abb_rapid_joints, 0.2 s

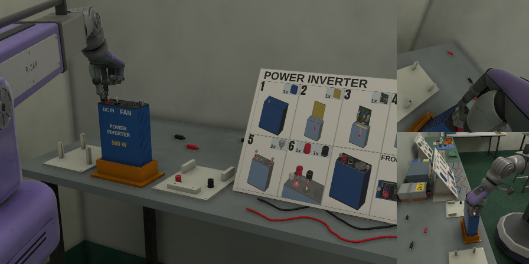R joints -4 94 143 -7 -57 11, 784 47 212, 0 -1 -100, 100 -10 0, 0, tips 16 39 121, 17 61 122, 6 34 80, -8 30 74, -18 32 64. Torso joints 628. Base. Camera -546 -453 535, 94 18 -29, 18 -98 -2
MoveAbsJ [-4.0,93.9,143.0,-7.2,-57.3,11.4], vmax, fine, tool0;
g_MoveTo 0.0;
Set_thumb [16.4,38.9,121.5];
Set_index [16.7,61.4,121.8];
Set_middle [6.4,34.4,80.0];
Set_ring [-8.1,30.2,74.4];
Set_little [-17.6,31.8,64.5];
Set_torso [628.0];
Set_base [0.0,0.0,0.0];

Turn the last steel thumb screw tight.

g_MoveTo 0.4;
Set_thumb [16.5,35.9,120.5];
Set_index [14.7,65.4,121.8];
Set_middle [5.9,33.8,80.6];
Set_ring [-8.1,30.5,73.6];
Set_little [-17.5,31.9,64.6];
